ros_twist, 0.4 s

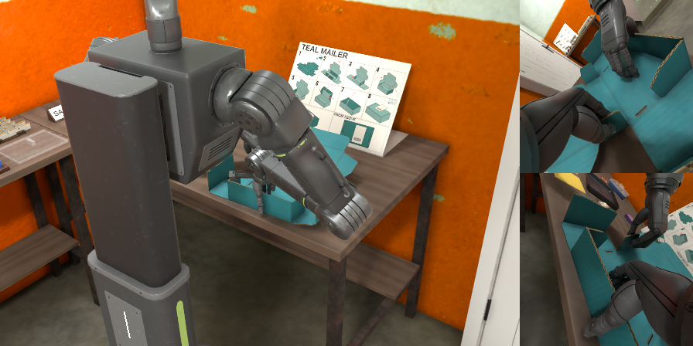R 346 9 18, -5 -4 -100, 82 57 -6, 76, tips 12 -5 104, 18 84 105, 3 83 105, -10 84 102, -23 83 88. L 470 108 48, 13 0 -99, -2 100 0, 0, tips 12 -33 103, 18 -43 105, 3 -44 104, -10 -44 102, -23 -41 92. Base. Camera -688 -763 879, 69 51 -51, 58 -81 -3

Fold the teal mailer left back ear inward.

right_twist: {linear: {x: 0.000, y: 0.000, z: 0.000}, angular: {x: 0.00, y: 0.00, z: 0.00}}
right_gripper: {position: 0.077}
right_thumb: {thumb_x: 0.000, thumb_y: 0.000, thumb_z: 0.000}
right_index: {index_x: 0.000, index_y: 0.000, index_z: 0.000}
right_middle: {middle_x: 0.000, middle_y: 0.003, middle_z: -0.001}
right_ring: {ring_x: 0.000, ring_y: 0.000, ring_z: 0.000}
right_little: {little_x: 0.000, little_y: 0.000, little_z: 0.000}
left_twist: {linear: {x: -0.039, y: -0.001, z: -0.001}, angular: {x: 0.03, y: -0.68, z: 0.12}}
left_gripper: {position: 0.000}
left_thumb: {thumb_x: 0.000, thumb_y: 0.000, thumb_z: 0.000}
left_index: {index_x: 0.000, index_y: 0.000, index_z: 0.000}
left_middle: {middle_x: 0.000, middle_y: 0.000, middle_z: 0.000}
left_ring: {ring_x: 0.000, ring_y: 0.000, ring_z: 0.000}
left_little: {little_x: 0.000, little_y: 0.000, little_z: 0.000}
cmd_vel: {linear: {x: 0.000, y: 0.000}, angular: {z: 0.000}}
